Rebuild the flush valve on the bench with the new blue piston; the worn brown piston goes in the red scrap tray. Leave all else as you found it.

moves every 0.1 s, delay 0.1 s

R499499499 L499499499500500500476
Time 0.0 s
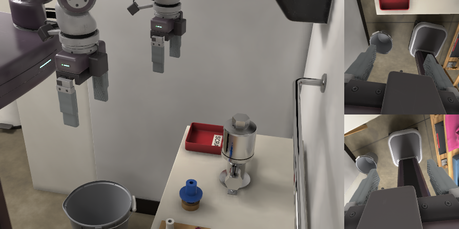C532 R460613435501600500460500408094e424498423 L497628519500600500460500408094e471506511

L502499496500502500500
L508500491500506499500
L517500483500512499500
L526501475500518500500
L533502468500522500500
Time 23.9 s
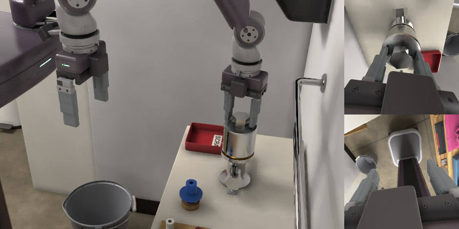C532 R460613435501600500460500408094e423498423 L542646478500600500415500553052e496536485

hold
hold
hold
L498499500500500500460
L498499500500500500460
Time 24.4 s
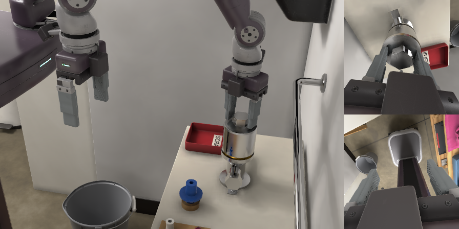C532 R460613435501600500460500408094e423498423 L542646478500600500424500564037e496537485

L499499500500500500462
L498499500
L498498500500490500500
L498498500500473500500
L498498500500458500500
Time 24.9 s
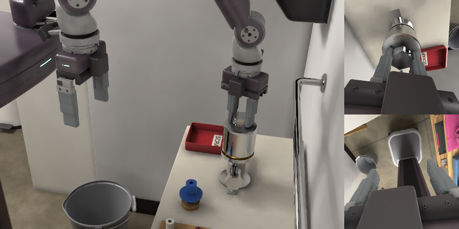C532 R460613435501600500460500408094e423498423 L542646477500600500413500550036e496536485

L498498500500449500500
L498498500500446500500
L498498500500445500500
L498498500500445500500
L498498500499445500500
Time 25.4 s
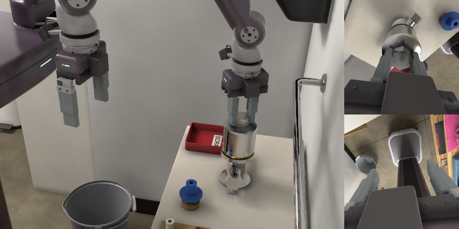C532 R460613435501600500460500408094e423498423 L542646477500600500407501464036e496536485

L497498500499446500500
L497498500499446500500
L497498500499445500500
L497498499499445500500
L497498499499445500500
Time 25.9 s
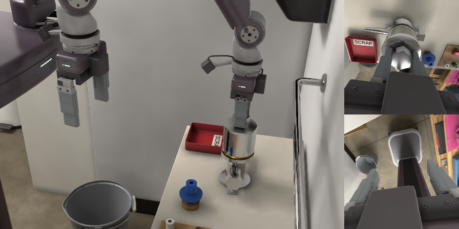C532 R461613435501600500460500408094e423498423 L543646478501600501481501402036e496536485

L497498499499445500500
L497498499499445500500
L497498499499445500500
L497498499499445500500
L497498499499446500500
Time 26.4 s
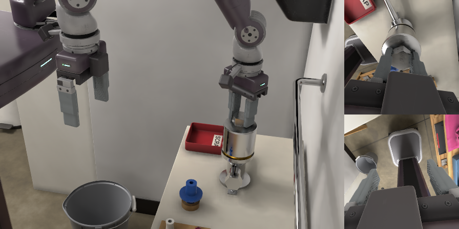C532 R460613435501600500460500408094e423498423 L542646478500600501574501433036e496536485

L497498499499446500500
L498498499499445500500
L498498499499448499500
L498498499499453499500
L498496499499462499500
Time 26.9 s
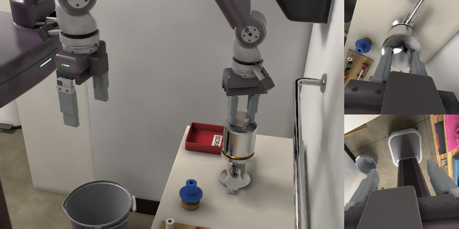C532 R460613435501600500460500408094e423498423 L542646478500600501595500532036e496537485

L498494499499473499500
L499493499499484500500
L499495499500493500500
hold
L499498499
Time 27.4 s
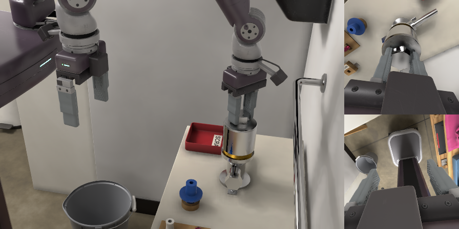C532 R460613435501600500460500408094e423498423 L542644478500600500582500557036e495535485

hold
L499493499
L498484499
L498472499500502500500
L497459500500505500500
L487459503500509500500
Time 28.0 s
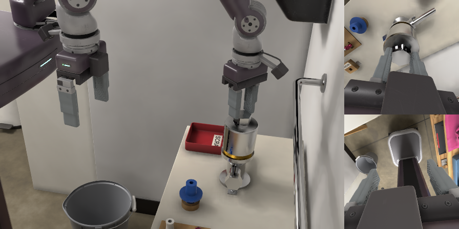C532 R460613435501600500460500408094e423498423 L542636477501600500583499555037e492528486

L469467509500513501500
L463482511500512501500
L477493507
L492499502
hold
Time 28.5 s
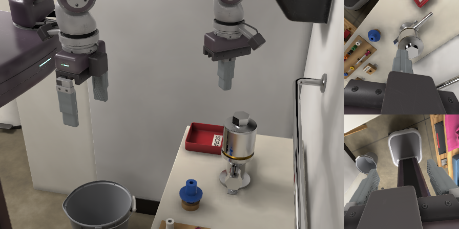C532 R460613435501600500460500408094e424499423 L531625481501600499591499541000e484516488

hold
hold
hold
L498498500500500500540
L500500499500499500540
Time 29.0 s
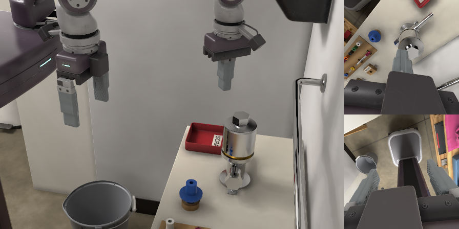C532 R460613435501600500460500408094e423498423 L531625481500600500591500542000e484516488

L506505497500495500540
L513511495500490500516
L522520493500485500500
L526527492500484500500
L518532495500488499500
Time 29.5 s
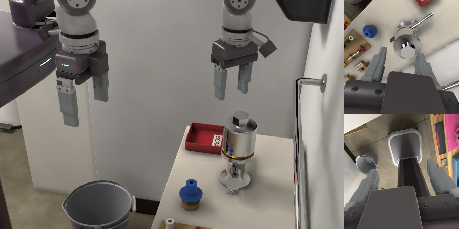C532 R460613435501600500460500408094e424499423 L537630479500600500584501554056e489523487

L507533498500493499500
L501526499500497499500
L499517499
L498508499
L498502499500500499500
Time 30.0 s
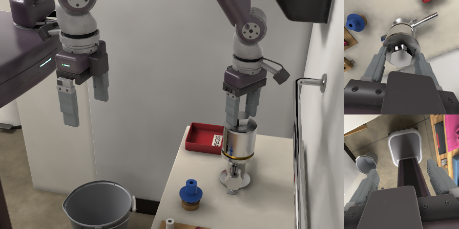C532 R460613435501600500460500408094e423498423 L542645478500600500577500564056e496537486

hold
L499498500500500500460
L499498500500500500460
L499499500500500500460
L499499500500500500490
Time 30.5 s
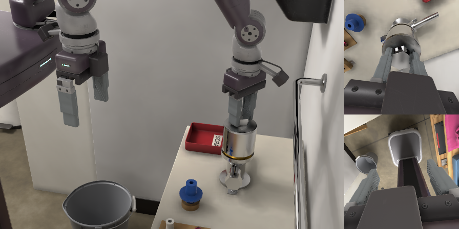C532 R460613435501600500460500408094e423498423 L542646478500600500577500564036e496536486

L499499500500500500490
L498499500500500500490
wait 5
L499498500
L499497500
L499495500
L499493500
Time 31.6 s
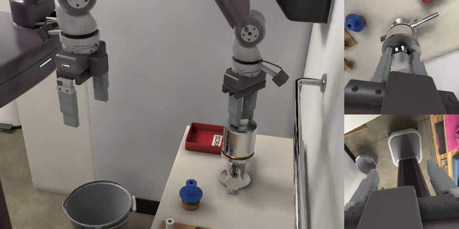C532 R460613435501600500460500408094e423498423 L542646478500600500577500564036e496536486

L499492500
hold
hold
L498497499
L499497499
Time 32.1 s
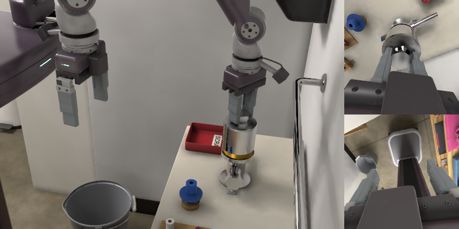C532 R460613435501600500460500408094e423498423 L542644478500600500577500564036e495535486

L499490499
L499479499500501499500
L498464499500504499500
L494455501500508500500
L478460505500512500500
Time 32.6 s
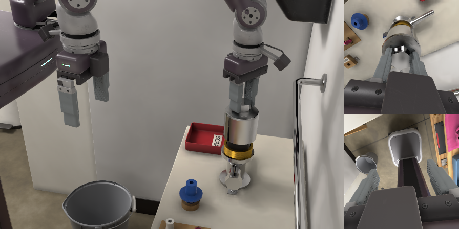C532 R460613435501600500460500408094e423498423 L542631478501600500581500559036e491526486

L461473510500515500500
L451490514501516501500
L450506515501516501500
L461528511500516501500
L474544507500517501500
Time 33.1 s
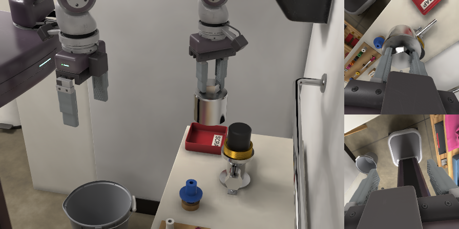C532 R460613435501600500460500408094e424499423 L520630484501600500594499533036e481515490

L487553503501517501500
L495555501501516500500
L498553500500516500500
L499549500500515499500
L498541500500512499500
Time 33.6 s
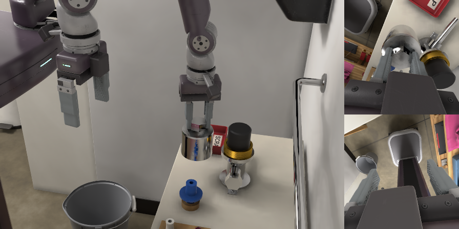C532 R461613435501600500460500408094e423498423 L517660485500600500600500504036e493537488

L498533499500508499500
L499522499500504499500
L499514499
L499505499500500500500
hold
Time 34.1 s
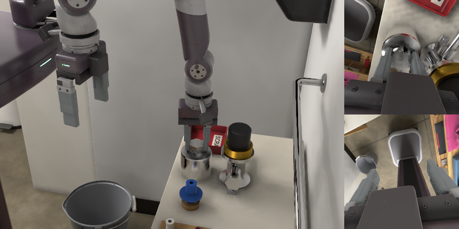C532 R460613435501600500460500408094e423498423 L517671485500600500600500496036e496547488

hold
hold
L499498499
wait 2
L499498500
L499499500500500500520
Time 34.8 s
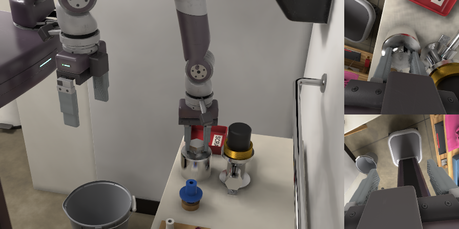C532 R460613435501600500460500408094e423498423 L517671485500600500600500496036e496547488

hold
hold
hold
L499498500
L498494500
L498489500
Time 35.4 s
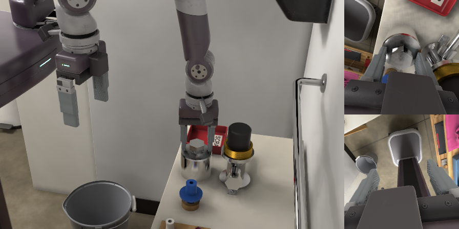C532 R460613435501600500460500408094e424499423 L517671485500600500600500496056e496546488

L499483499
L499477499500504500500
L500471499500512500500
L502467499500521500500
L506465497500530500500
